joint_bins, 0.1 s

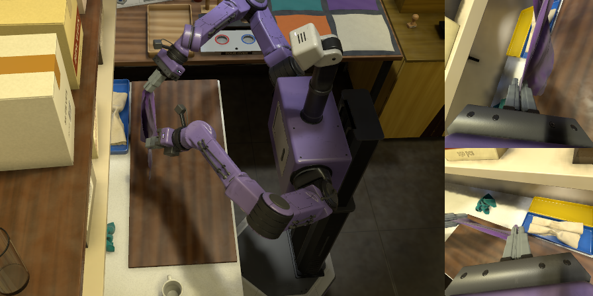R joints 138 70 66 122 -70 -61 -136, 533 -192 257, 67 38 -63, 48 -87 -2, 2. L joints 138 33 62 117 67 50 -9, 534 8 223, 68 -38 -63, -72 -15 -68, 7. Torso joints 742. Base. Camera 494 979 1540, -11 -58 -81, -99 10 6

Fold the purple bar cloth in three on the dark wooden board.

127 128 127 129 126 130 129 10 131 123 128 124 134 134 116 12 128 128 128 128
